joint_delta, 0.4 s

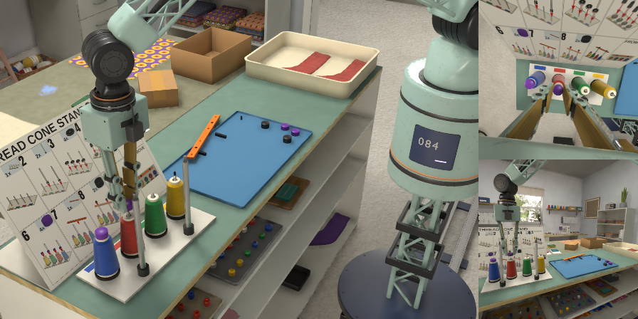R joints 33 56 72 0 51 -121, 834 -527 170, 0 0 -100, -100 4 0, 27. Torso joints 277. Base. Camera 1592 202 931, -73 -42 -54, -50 86 1

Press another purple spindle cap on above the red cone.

R500504499500498501491 B500500500
